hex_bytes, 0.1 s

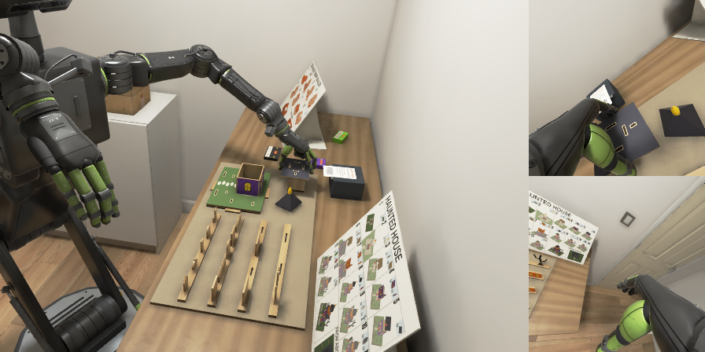R -253 378 529, 0 100 0, 83 0 -56, 96, tips 15 -12 123, 21 106 124, 4 106 125, -13 107 122, -28 104 102. L 159 715 1247, 5 100 -2, -99 5 15, 94, tips 15 7 124, 24 -102 126, 6 -101 125, -10 -42 58, -22 -41 53. Base. Camera 806, 3 52 86, 100 -7 0

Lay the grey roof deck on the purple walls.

80080080080080080000080080080080080080080080080080080080080080080082E8707988008008002E8800800800800800800800800800800800800800800800800800800
